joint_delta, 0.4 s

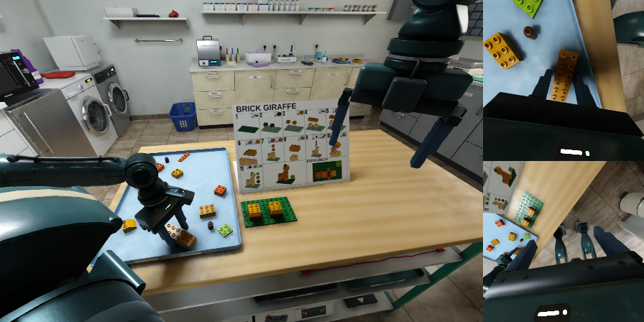R joints 121 10 -95 76 120 -97 67, 444 6 315, 0 0 -100, 0 -100 0, 110. L joints 83 103 -104 135 86 -67 -53, 255 350 27, 3 -21 -98, -99 -11 0, 44. Torso joints 380. Base. Camera 103 47 483, 68 43 -59, 54 -84 0

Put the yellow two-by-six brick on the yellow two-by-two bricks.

L499500499500498502500460 B500500500
